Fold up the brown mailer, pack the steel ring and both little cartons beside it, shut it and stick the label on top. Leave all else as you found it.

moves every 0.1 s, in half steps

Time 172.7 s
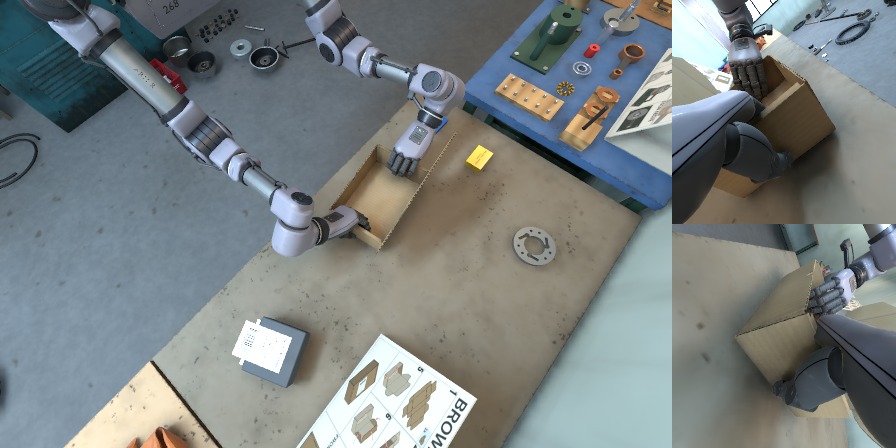C570 R501695317546587483555487583003t513541623i521559624m505560625r488561622l469562609e414652363 L534693368490599487563517576005t514453622i522432624m505432623r487433621l468432609e492650438

Lm500505499l500502500
Lt507471483i499515496m500505499r500504499l499502500
L498500500m500505499l499502500
Ll499502500
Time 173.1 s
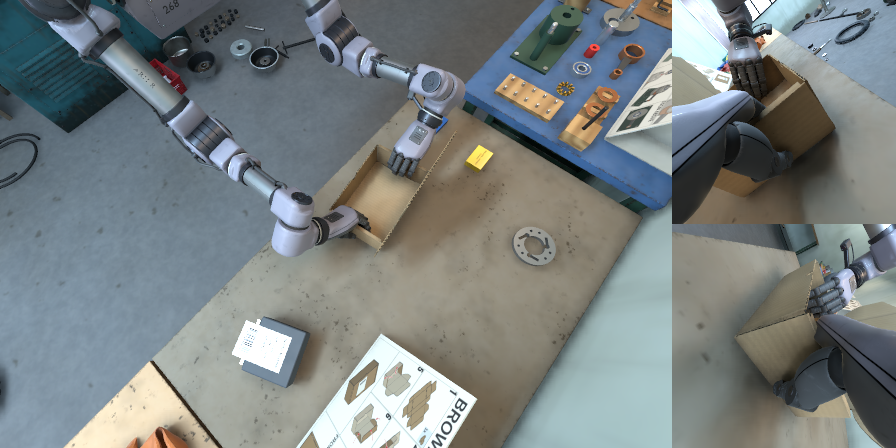C570 R501695317546587483555487583003t513541623i521559624m505560625r488561622l469562609e414652363 L534693368490599487563516576004t515452622i522433624m505433624r488434620l468433609e492650438

L496504501504500499500t507470483i499514496m500505499l499502500
L496508499506500497500l499502500
L496510499507500495500i499515496l499502500
L494512499507500493500l499501500
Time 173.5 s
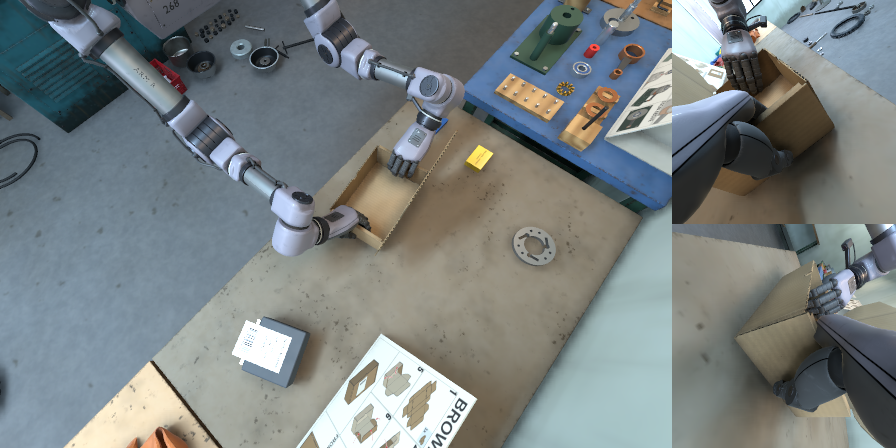C570 R501695317545587483555488583003t513541623i521558624m505560624r488561622l469563609e414652363 L534694368493599492564510577003t515451622i522432624m505433624r488434620l468434609e491650436

L494512497509500493500i499516495m500506498l499501500
L494514499509498495500l498500500
L494518499509498495500
L492522499509500493500
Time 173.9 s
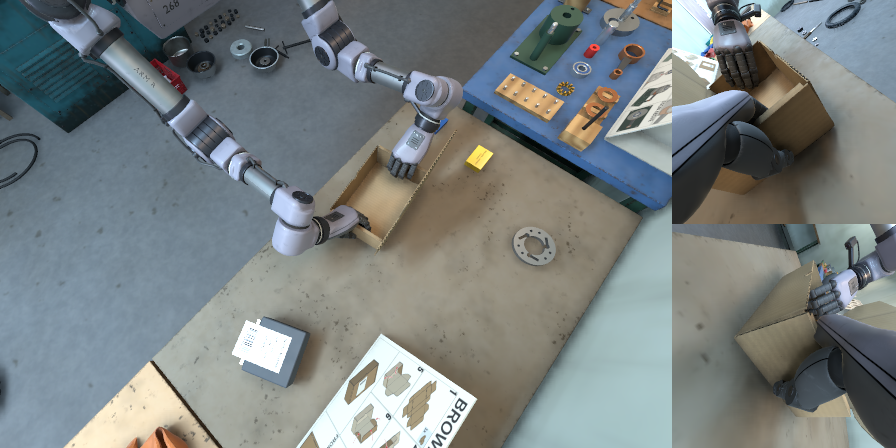C570 R501695317545587482555488583003t513541623i521558624m505560624r488561622l469563609e414652363 L535694368498600498564503577003t516451622i522433624m505433624r488434620l468434609e490649433

Lt505470481m500507498r500502500l500501500
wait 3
Lr500503500l500499500
hold
hold
R495516505t505526487i499488495m500494497r500496499 L494518501t503478488i499511497m500505499
R494514503500500498500t501508497i500496499m500498499r500499500l500499500 L494514501t501493497i500503499m500501499r500501500
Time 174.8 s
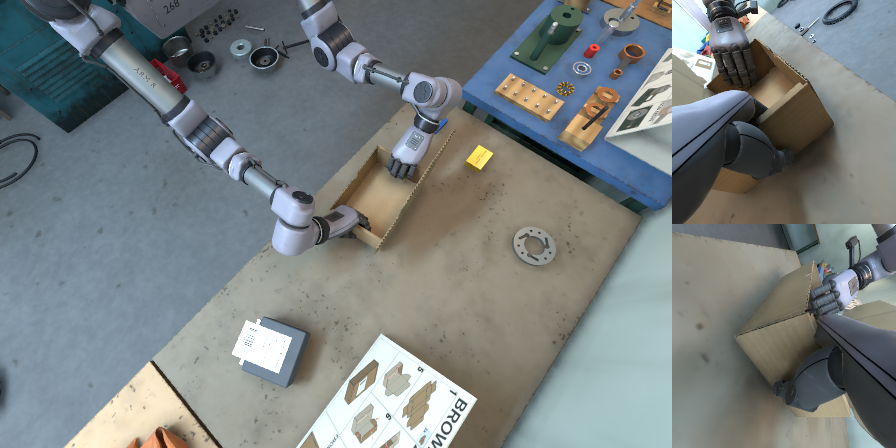C570 R501695317545587482555488583004t513541623i521558624m505560625r488561622l469563609e414652363 L535694368500600499564501577003t516451622i522432624m505433624r488434621l468434609e489649433

R494510503t500499500i500501500m500501500r500501500l500501500 L496512501t500501500i500499500m500499500r500499500
R494508501500500500500 L496508501500500500500
R496506501i500501500m500501500r500501500l500501500 L496504501t500501500r500499500l500499500
R496498499t500500499i500501500m500501500r500501500l500501500 L498492500i500499500m500499500r500498500l500498500
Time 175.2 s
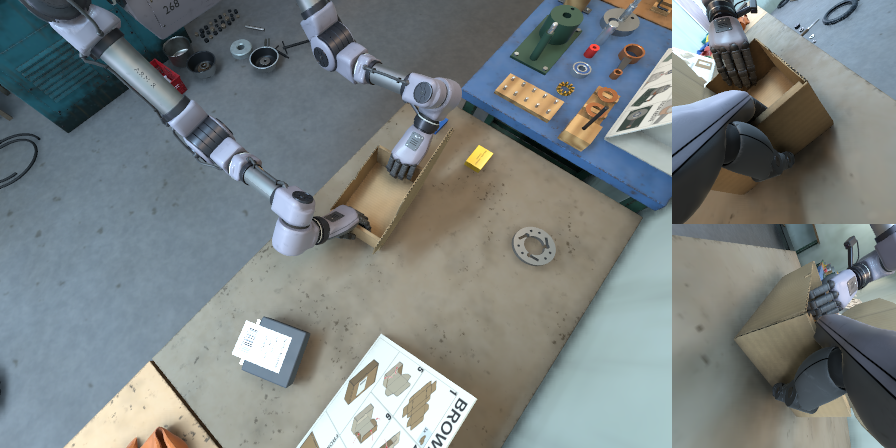C570 R501695317545588483555488582008t513538624i522560625m505561625r488562622l468564610e415652363 L535695368499600498564502577007t516454623i523431624m505432624r487433621l468434609e489650433

R496470499t500497500i500503500m500503500r500503500l499503500 L498466500t500502499i500497500m500497500r500496500l499496500
R498440498t501490500i501508500m500507500r499506500l499506500 L500440500t500512501i501491501m500493501r499493500l499493500
R502426500t502486501i501513500m500510500r499509500l498509500 L502428500t499518502i501490501m500492501r499494500l499494500
R504424499i501509501m500507501r499506500l499506500 L504426499t499519502i501494501
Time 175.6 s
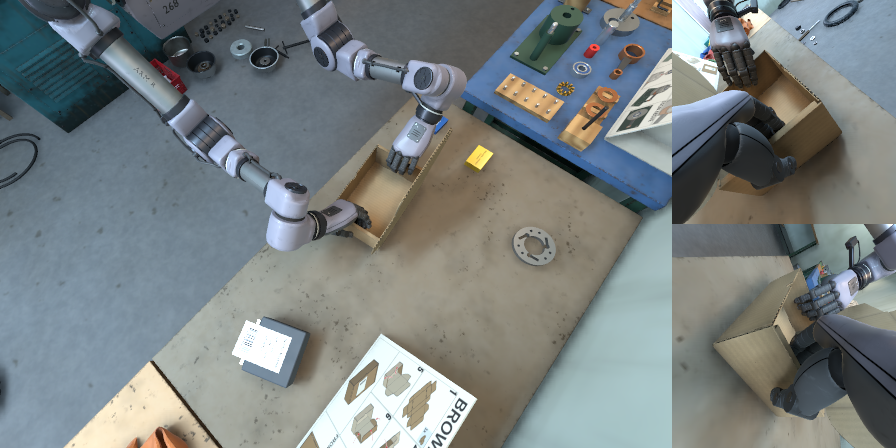C570 R500685317545587482555488583024t514530624i522568625m505568625r487568622l467570610e415652363 L534684368500600498564501577024t515464623i523423625m505425625r487427621l467427609e490649432

R502424500i500504501l500502500 L502428500500500502500i500499500m500498500r500499500l500500501
R500430498i500499500m500499500l500499500 L500434500t500507500i500502500m500501500r500501500l500501500
R500460500i500497500 L500458500i500503500m500502500r500502500l501502500
R500486500 Li500503500m500502500r500503500
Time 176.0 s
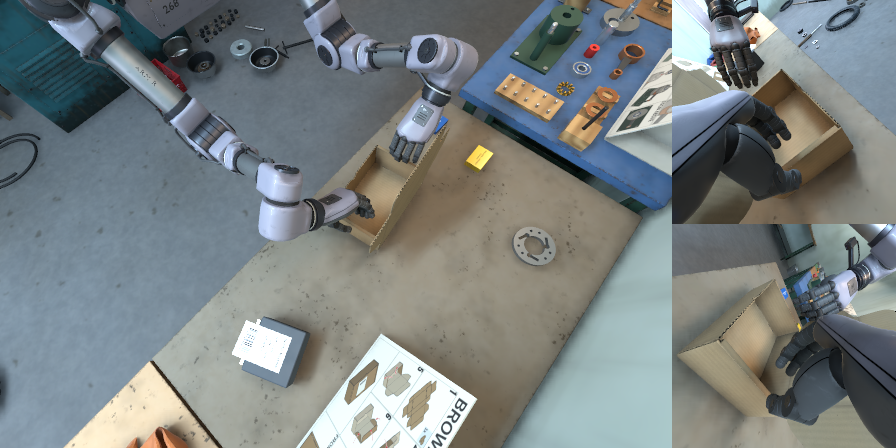C570 R500671317545587482555488583032t515524624i523572625m505571625r487571622l467572610e418650362 L535670368499600498564502577037t515476624i523422625m505424625r487427621l467428609e492646430

Li500503500m500502500r500503500
Li500503500m500503500
Lm500503500
Li500503500m500503500
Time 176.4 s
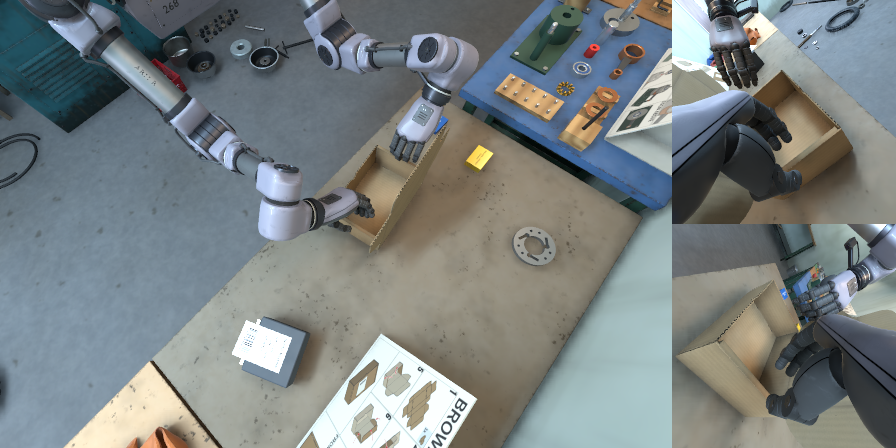C570 R500671317545587482555488583032t515524624i523570625m505570625r487571622l467572610e418650362 L534670368499600499564502577035t515476624i523426625m505427625r487429621l467428609e492646430

R502502500 L502500500
L502500498i500503500
R502500502
hold
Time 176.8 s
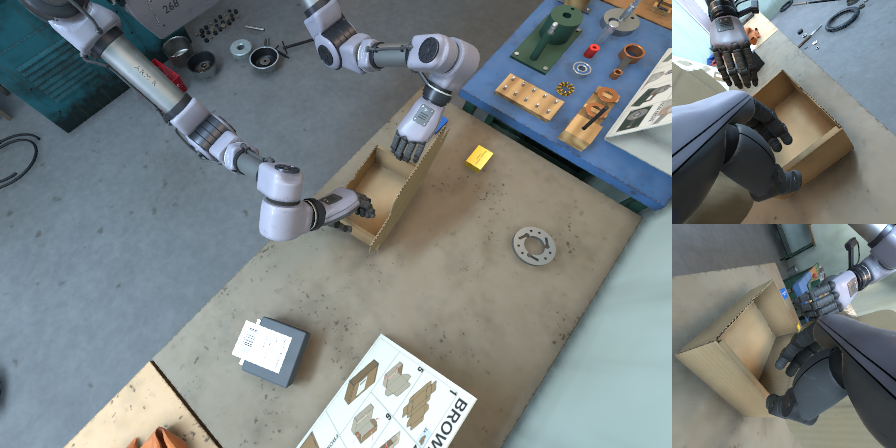C570 R501671317545587482555488583032t515524624i523570625m505570625r487571622l467572610e418650362 L535670367499600499564502577032t515477624i523429625m505429625r487429621l467428609e492646430

R500502500
hold
Lt500501501i500499501m500501500
Lt500509502i501490502m500509496r500505498l500502500
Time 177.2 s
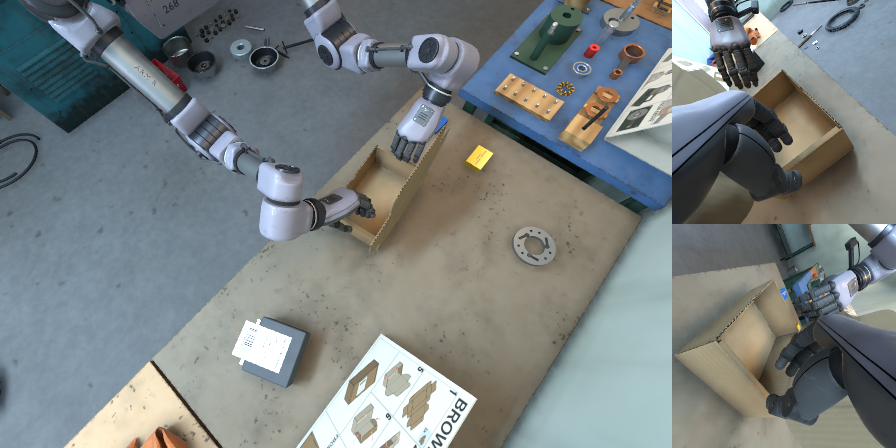C570 R501671317545587482555488583032t515524624i523570625m505570625r487571622l467572610e418650362 L535670367499600499564502577033t515477625i523428626m505430625r487430621l467428609e492646430

Lt500521502i502478502m500521479r501518487l503515496
Lt500529499i502473499m500526459r502529467l506531479
Lt500526497i502477497m500517460r501523455l506531461
Lr500511464l503517460
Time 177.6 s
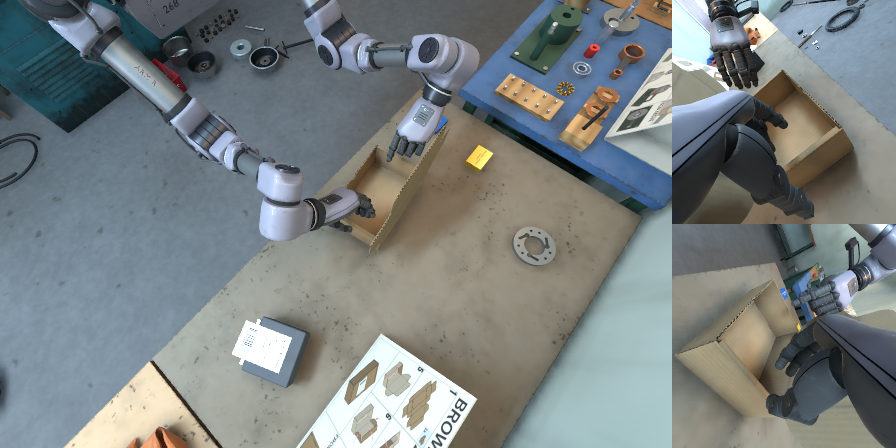C570 R501671317545587482555488583032t515524624i523570625m505570625r487571622l467572610e418650362 L535670367499600499564502577065t515508624i526398626m505457582r489460580l473463579e492646430

Lm500500489r500502479
Lm500500495r500500492l500499488
Lr500500496
R485500496502508500500 L506500517500494500500t501493501i500503501r500500498
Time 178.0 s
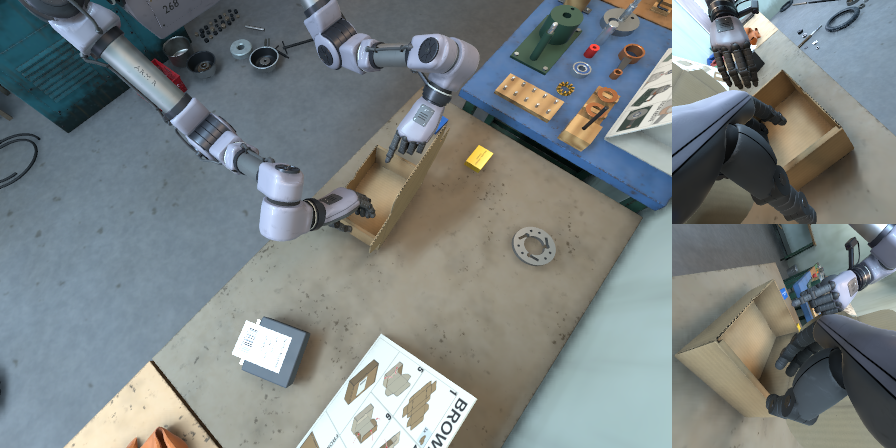C570 R500671317545587482556488582032t515524624i523570625m505570625r487571622l467572610e418650362 L535670368499600498564502577070t515511623i526395625m505457575r489460567l473463560e492646430

R460502487506522499500 L514502547500480500500t500490501i499507501l500500499
R439506484510530499500 L521504570500472500500t500488501i499509501
R427512484510532497500 L526506575500470500500t500489497i499510500
R420514478510534497500 L534504572500468500500t500489492i499510497
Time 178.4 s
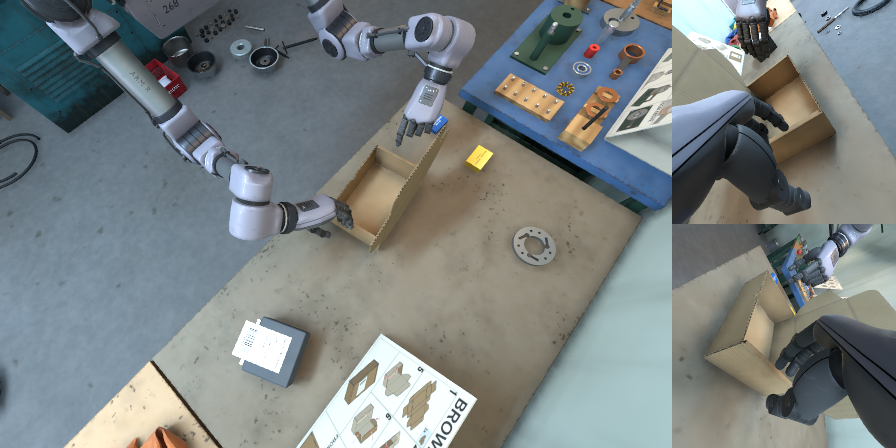C570 R489672313542588479570483569032t515524624i523570625m505570625r487571622l467572610e406656364 L539671380500600499549501587051t515498624i525406626m505457575r489460566l473463560e494652445

R419516481510534499500 L539504567500470502500t500489488i499510493
R414518479510534499500 L544504569500468502500t500490487i499510489
R413522481510532497500 L547504568500468500500t500490491i499509487
R411524482508532497500 L549504568500470500500t500497496i499509491
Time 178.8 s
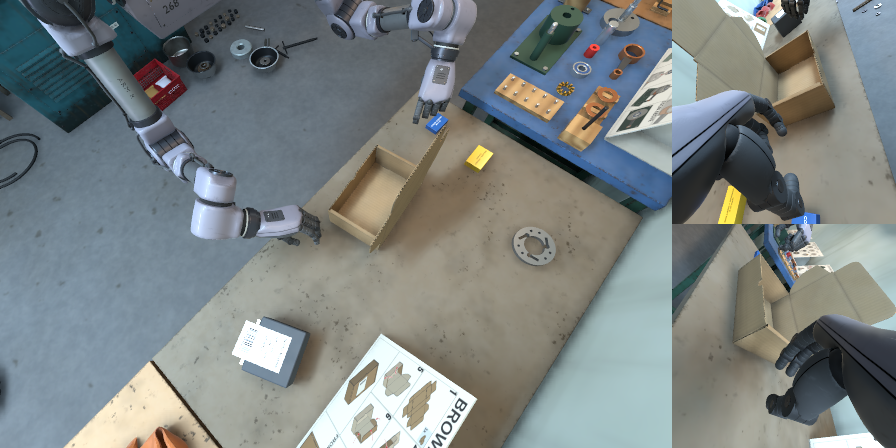C570 R468676308538589475586477545032t515524624i523570625m505570625r487571622l467572610e384662365 L550672397499600499524502597028t515482609i524422612m505457575r489460566l473463560e499652465

R413526483508534497500 L549504568500470500500t500497498i500503495
R415526485510534499500 L552504572502468500500i500503499
R418528487510534499500 L552504574502468500500t500497499i500502499
R424526488508534497500 L550502574500470498500t501495500i500505499m500500498r500500498l500500499
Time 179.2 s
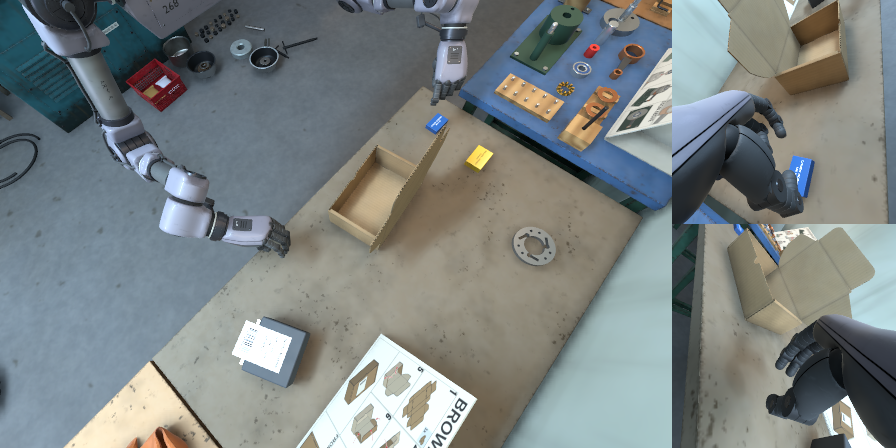C570 R449682305532591473594473520032t515524624i523570625m505570625r487571622l467572610e359662366 L561672412499600499501501600023t515480608i523426609m505457575r489460566l473463560e504647485

R430526491508532497500 L549500576500470498500t500500501i500501500m500500499r500499500l500500499
R449520495508524499500 L536498560500476500500l500499500
R475510497504512499500 L516498528t500502500r500500501l500500501
L504500503
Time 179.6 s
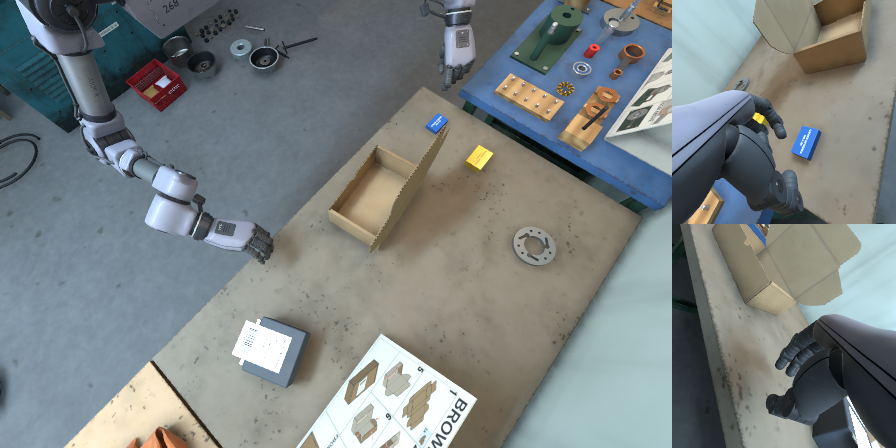C570 R440685304529591472596471505032t515524624i523570625m505570625r487571622l467572610e345659368 L566672423500600499488501599023t515480609i523427610m505457574r489460566l473462560e506639500

hold
hold
R500498500 L500496500
R500484500e502486502 L500484500e500484502
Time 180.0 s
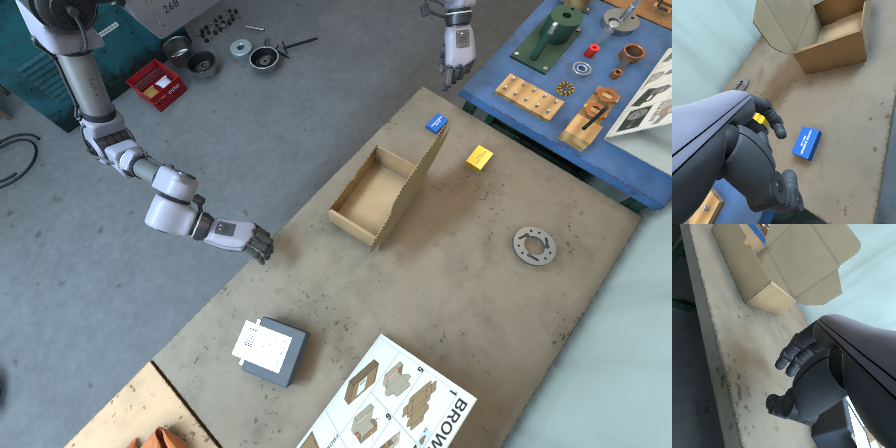C570 R440685304529591472596471505032t515524624i523570625m505570625r487571622l467572610e345659369 L566671422500600499488501599023t516480608i523427610m505457574r489460566l473463560e506639499

R502468500e503468504 L500468500e498466502
R502456500e502456502 L500456500e500456502
R500448500e500456498 L500448500e502454502
R498446500e497456496 L500448500e503452504
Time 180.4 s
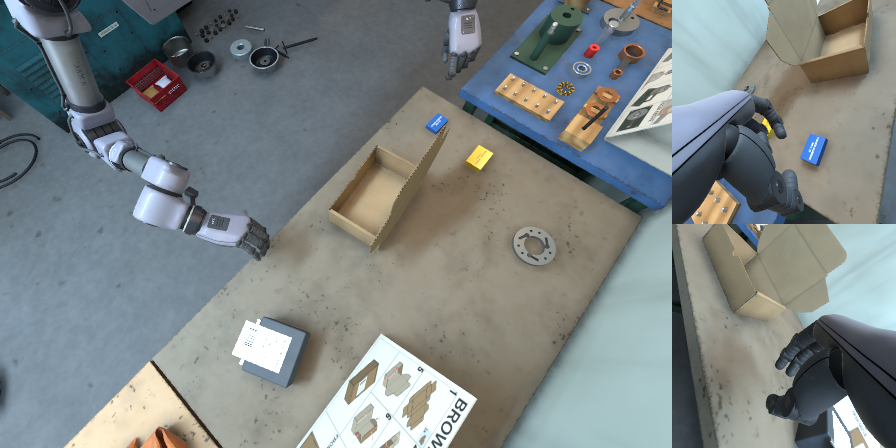C570 R441676304529591472596471505032t515524624i523570625m505570625r487571622l467572610e345651368 L566663423500600499488501599023t516480608i523427610m505457574r489460566l473463560e507630500

R500456500e500458500 L500456500e500458502
R500460500e502460502 L500458500e500458500
R500460500e502460502 L500460500e500460500
R500462498e500460502 L500462500e498460500
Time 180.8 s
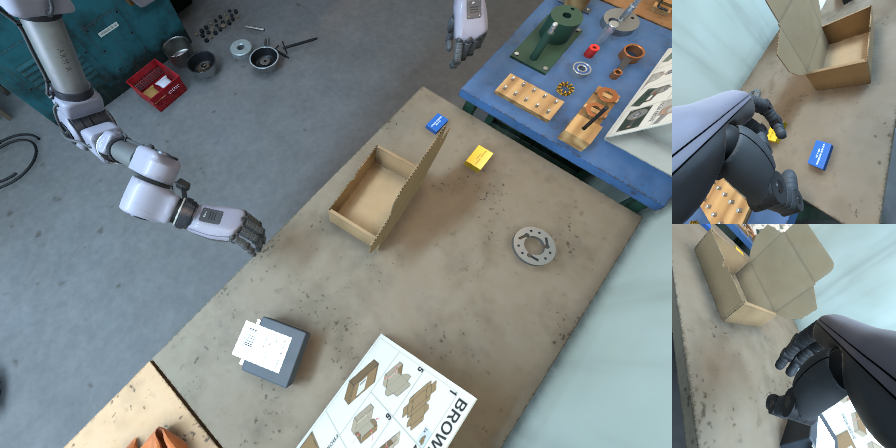C570 R441665304529591472596471505032t515524624i523570625m505570625r487571622l467572610e345642368 L566652422500600499488501599023t516480608i523427610m505457574r489460566l473463560e507621500

R500468498e503460504 L500468500e496462499
R500480500e503470506 L500480500e496474497
hold
hold
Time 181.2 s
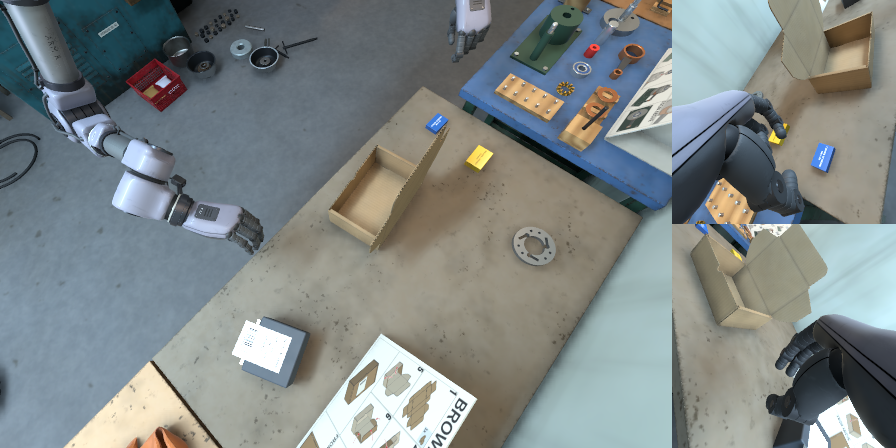C570 R441662304529591472596471505032t515524624i523570625m505570625r487571622l467572610e346636369 L566648422500600499488501599023t516480608i523427610m505457574r489460566l473463560e506615499

L500500500
hold
hold
R500500500 B500501498
B501505491
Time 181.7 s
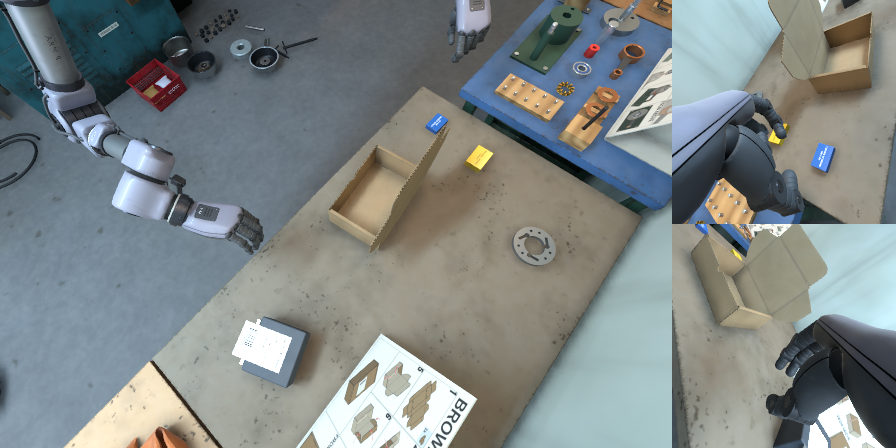C570 R440662304529591472596471505032t515524624i523570625m505570625r487571622l467572610e346636369 L566649422500600499488501599023t516480608i523427610m505457574r489460566l473463560e506616499

B503510482
B504515472
B505519463
B507524454
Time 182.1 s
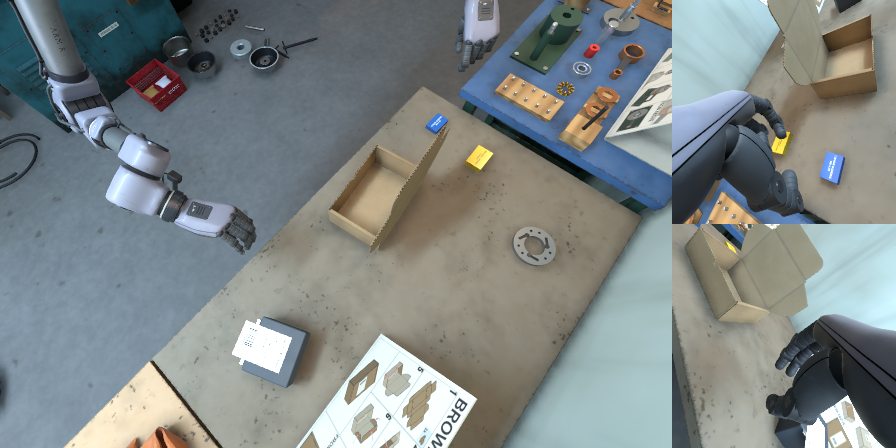C570 R435662304527591470596471498032t515524624i523570625m505570625r487571622l467572610e346636377 L570649413500600499496501600023t516480608i523427610m505457574r489460566l473463560e516616494

B508528446
B509532439
B510535432
B511537429
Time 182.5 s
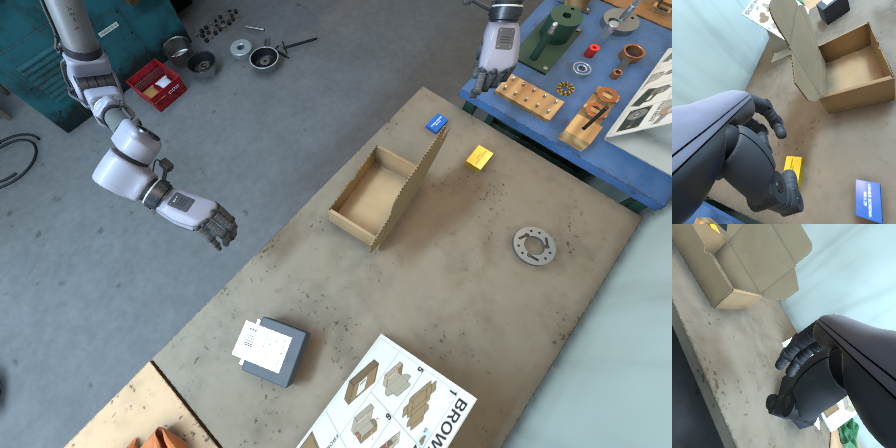C570 R426662307522591466594471483032t515524624i523570625m505570625r487571622l467572610e348636395 L575649394500600500511501599023t516480608i523427610m505457574r489460566l473463560e537616480

B513540423
B513541421
B513541419
B513541420
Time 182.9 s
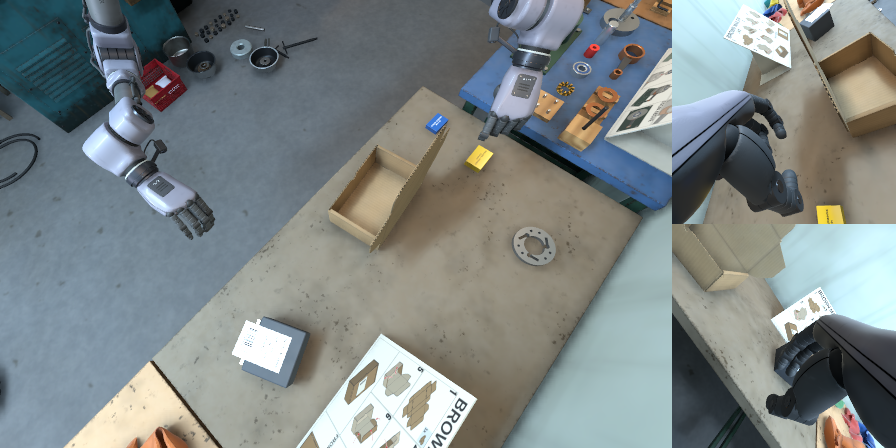C570 R412662314514591462588471462032t515524624i523570625m505570625r487571622l467572610e357636417 L578648363499600500534500594023t516480608i523427610m505457574r489460566l473463560e561616455

B513541421
B513540423
B512539425
B511537429
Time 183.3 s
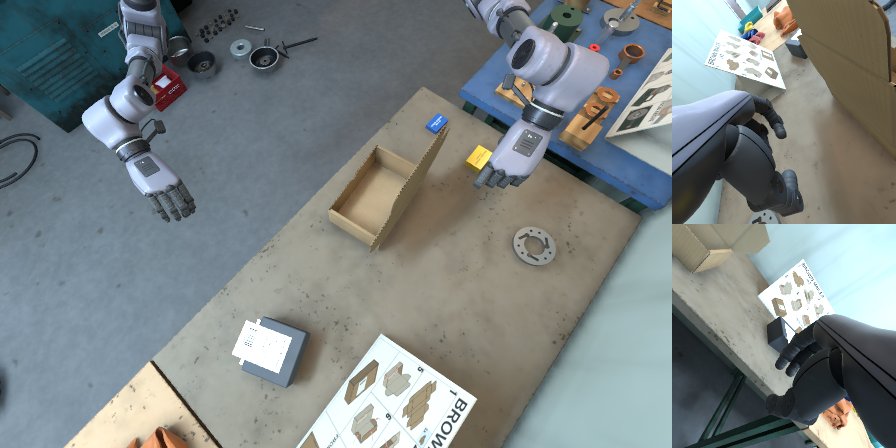C570 R398662325503591460574471440032t515524624i523570625m505570625r487571622l467572610e371636437 L571649328499600500558500582023t516480608i523427610m505457574r489460566l473463560e578616426

B510534434
B510531440
B508528445
B507523454
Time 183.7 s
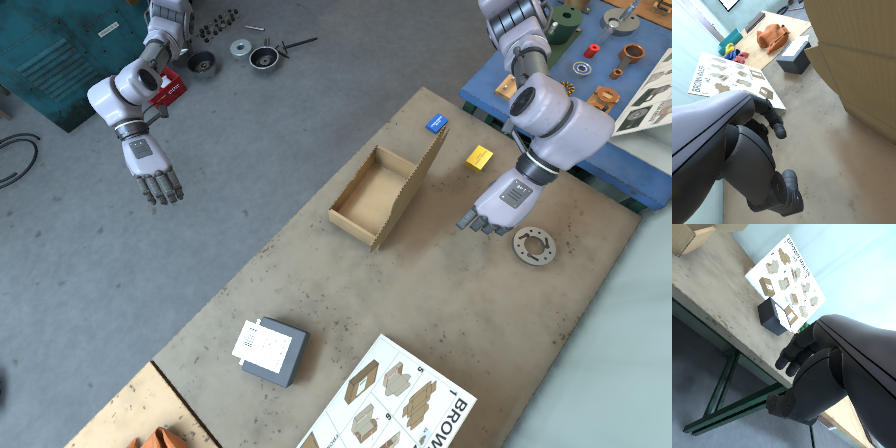C570 R391662335495591460562471427032t515524624i523570625m505570625r487571622l467572610e385636450 L561648306499600500572500569023t516480608i523427610m505457574r489460566l473463560e586616400

B505519464
B504515472
B502510482
B501504491
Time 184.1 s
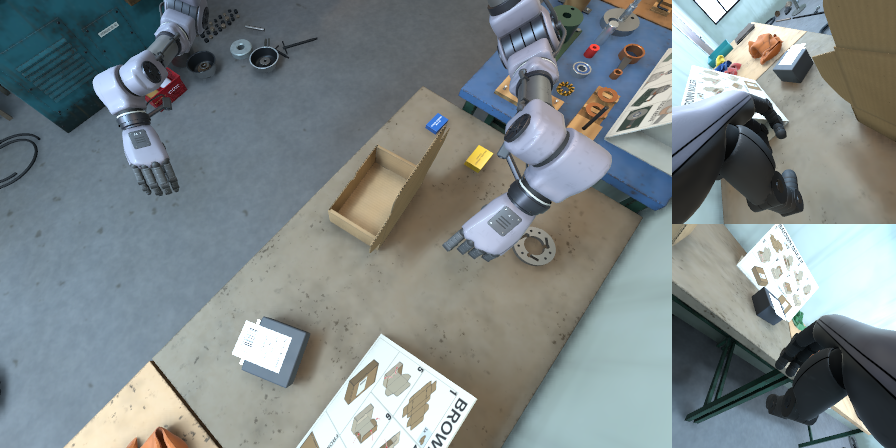C570 R388662340492591460555471422032t515524624i523570625m505570625r487571622l467572610e393636455 L555648296499600500578500563023t516480608i523427610m505457574r489460566l473463560e589616388

hold
hold
hold
hold
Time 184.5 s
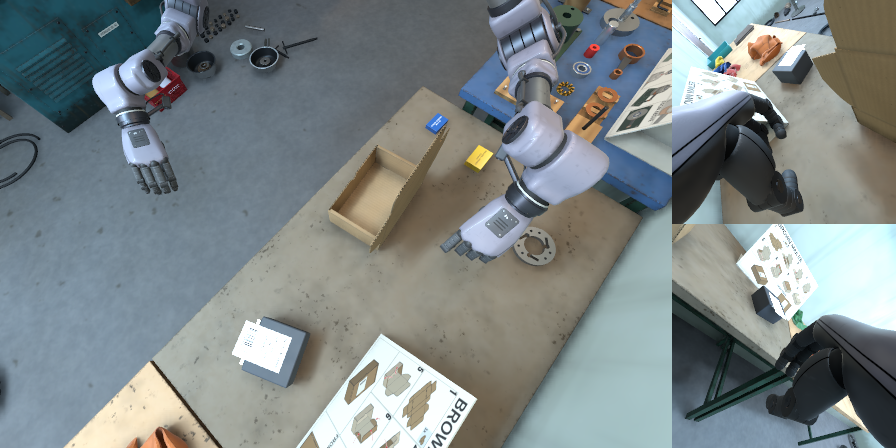C570 R387662341491591460555471421032t515524624i523570625m505570625r487571622l467572610e393636456 L554649296499600500578501563023t516480608i523427610m505457574r489460566l473463560e588616388

hold
L540518499500484500500
L580536497500470500500
L599542501500464500500
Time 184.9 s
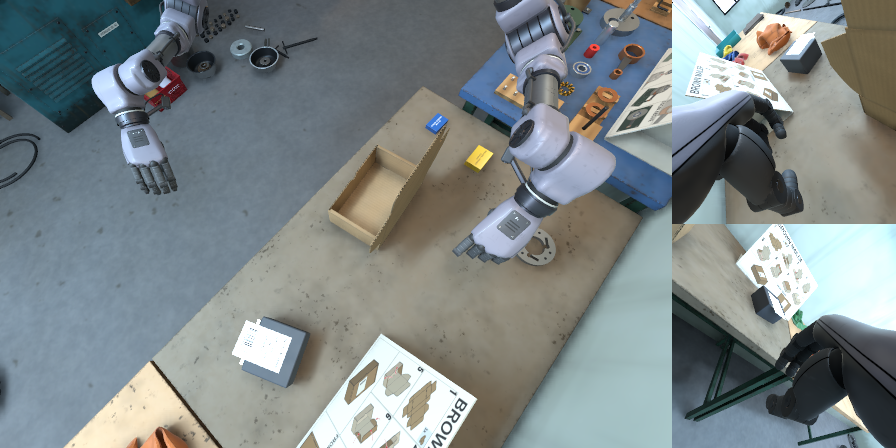C570 R387662341492591460555471421032t515524624i523570625m505570625r487571622l467572610e393636456 L563652296499600500571501571023t516480608i523427610m505457574r489460566l473463560e594612391

L597540501500464500500
L595540501500464498500
L595540501500464498500
L595540501498466498500
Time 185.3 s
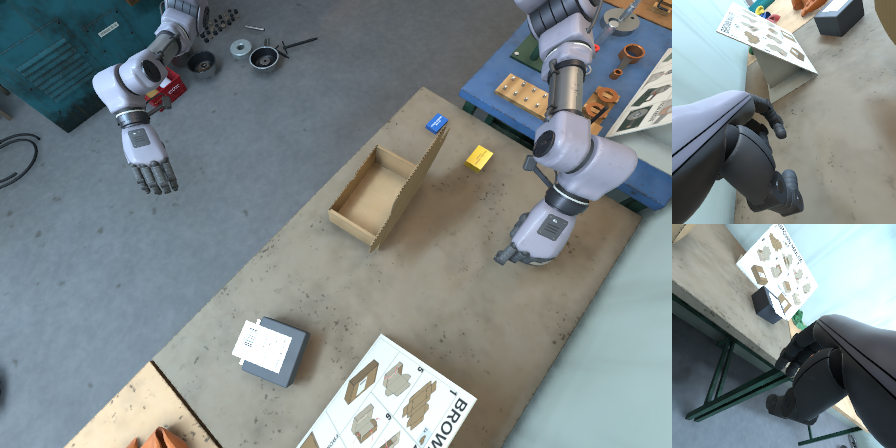C570 R387662341492591460555471421032t515524624i523570625m505570625r487571622l467572610e393636456 L581660296499600500552500585023t516480608i523427610m505457574r489460566l473463560e601605397

L597542501498464498500
L597542501500464500500
L597540501500464500500
L597540501500464498500
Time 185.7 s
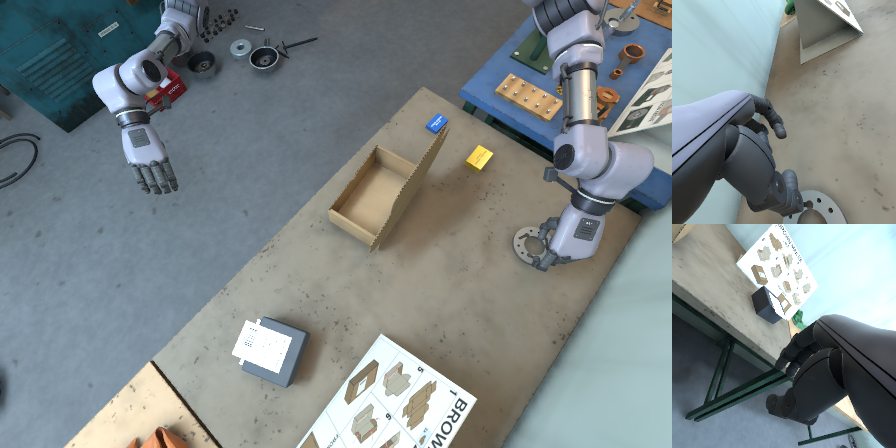C570 R387662341491591460555471421032t515524624i523570625m505570625r487571622l467572610e393636456 L603669296499600500527500596023t516480608i523427610m505457574r489460566l473463560e603604398

L587538502500466498500
L553524501500478498500
L518510500
hold
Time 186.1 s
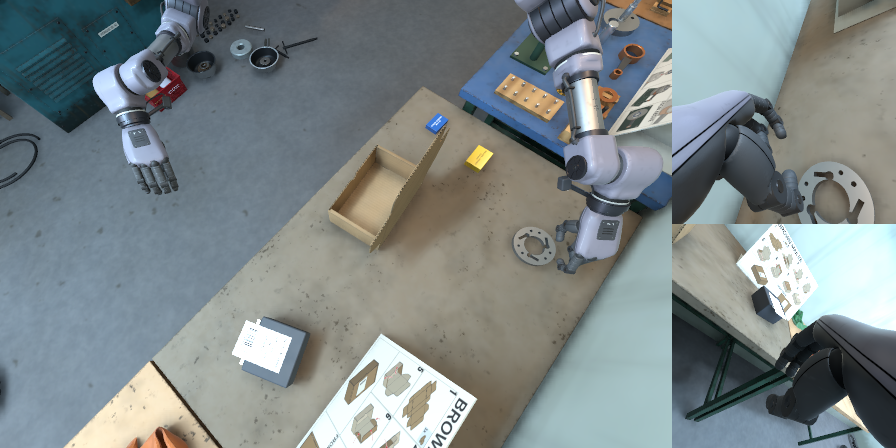C570 R387662341491591460555471421032t515524624i523570625m505570625r487571622l467572610e393636456 L618675297500600500508500600023t516480608i523427610m505457574r489460566l473463560e601606397

hold
hold
hold
hold
L498498500
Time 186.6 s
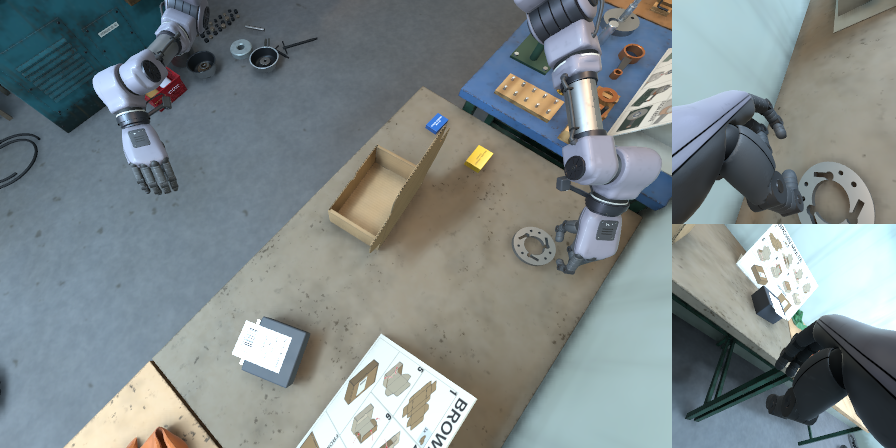C570 R387662341491591460555471421032t515524624i523570625m505570625r487571622l467572610e393636456 L617675297500600500508500600023t516480608i523427610m505457574r489460566l473463560e601606397

hold
hold
hold
L504538499
L504576501
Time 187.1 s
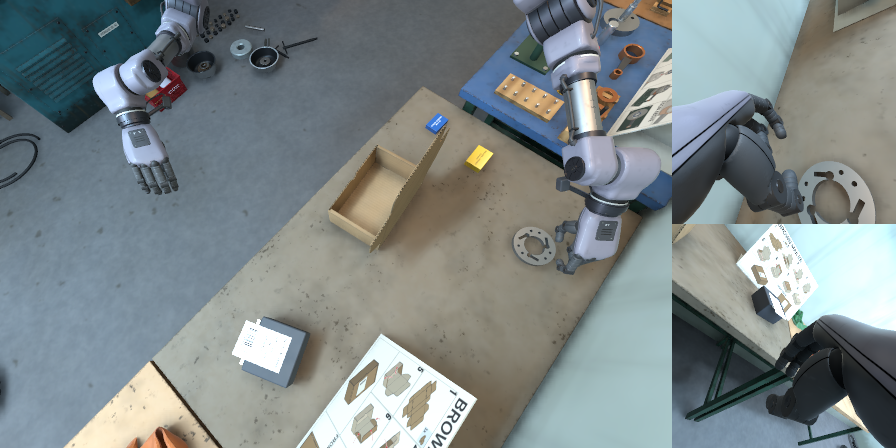C570 R388662341491591460555471421032t515524624i523570625m505570625r487571622l467572610e393636456 L618678297500600500508500600023t516480608i523427610m505457574r489460566l473463560e599608396

L500592502
L502586502
L500562500
L500538500
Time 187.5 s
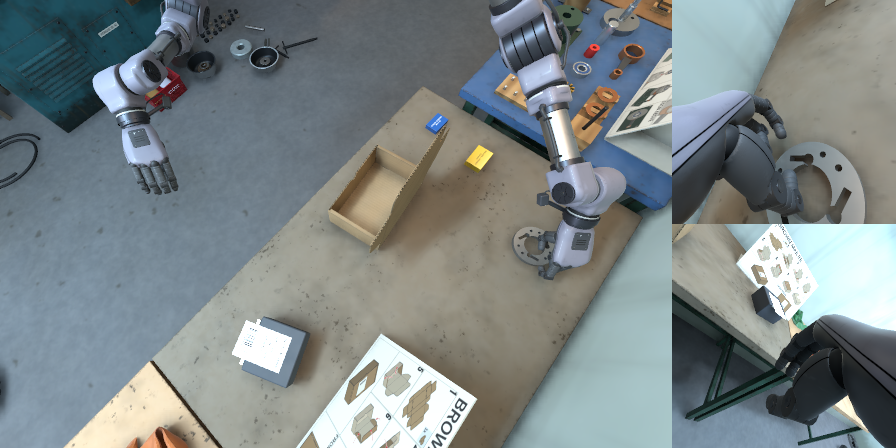C570 R387662341491591460555471421032t515524624i523570625m505570625r487571622l467572610e393636456 L618695297500600500508500600023t516480608i523427610m505457574r489460566l473463560e589616388

L500526500
L500524500
hold
L500506500
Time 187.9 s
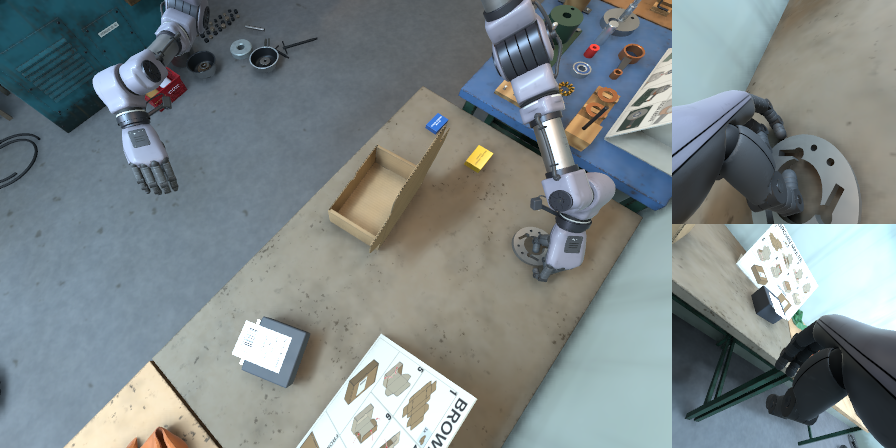C570 R387662341491591460555471421032t515524624i523570625m505570625r487571622l467572610e393636456 L618700297500600500508500600023t516480608i523427610m505457574r489460566l473463560e586617385

hold
hold
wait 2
L500500502
hold
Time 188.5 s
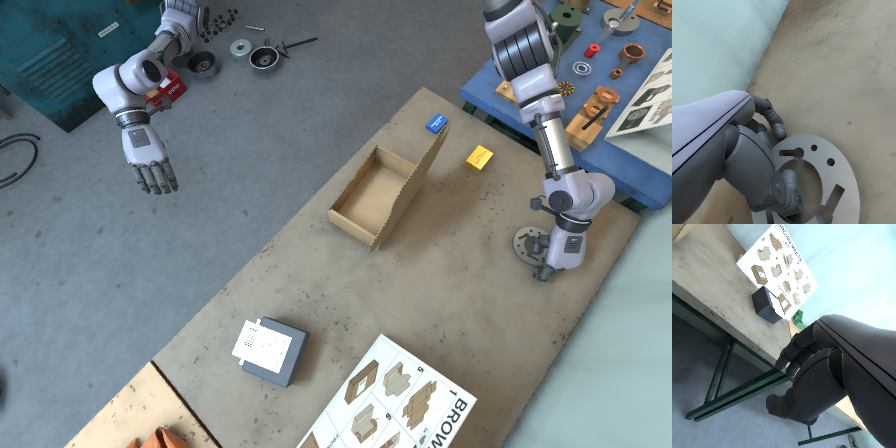C570 R387662341491591460555471421032t515524624i523570625m505570625r487571622l467572610e393636456 L618700297500600500508500600023t516480608i523427610m505457574r489460566l473463560e586617385

hold
hold
L500502500
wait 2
L500502502
Li500500501
hold
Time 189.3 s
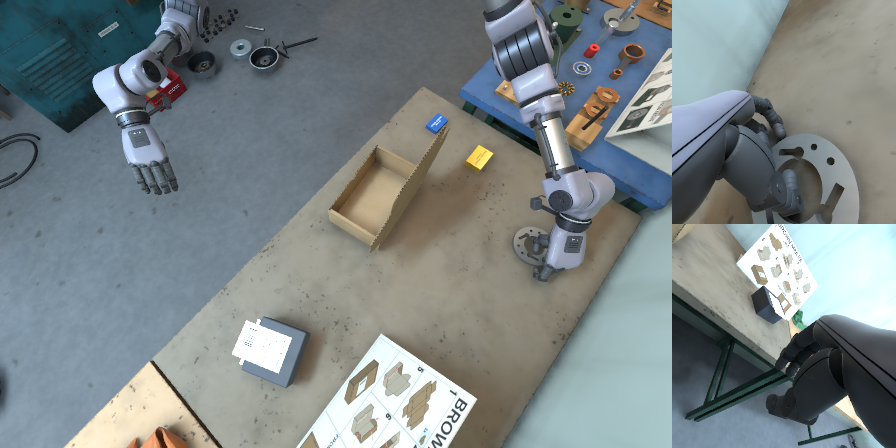C570 R387662341491591460555471421032t515524624i523570625m505570625r487571622l467572610e393636456 L618700297500600500508500600023t516481608i523427610m505457574r489460566l473463560e586617385

hold
Lt500496500i500503500
Lt500494500i500505500
Lt500495500
Li500505500
L500502500i500505500
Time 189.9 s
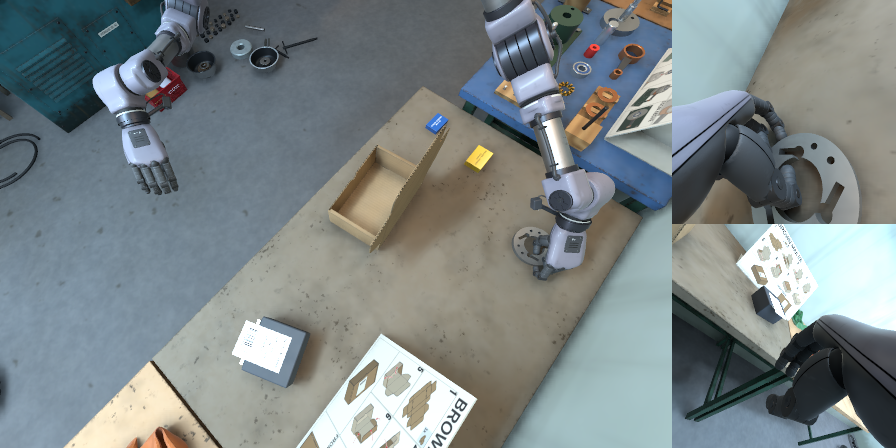C570 R387662341491591460555471421032t515524624i523570625m505570625r487571622l467572610e393636456 L618700297500600500508500600015t516475608i523432609m505457574r489460566l473463560e586617385

Lt500499500
Lt500498500i500499500
Lt500497500
Lt500496500
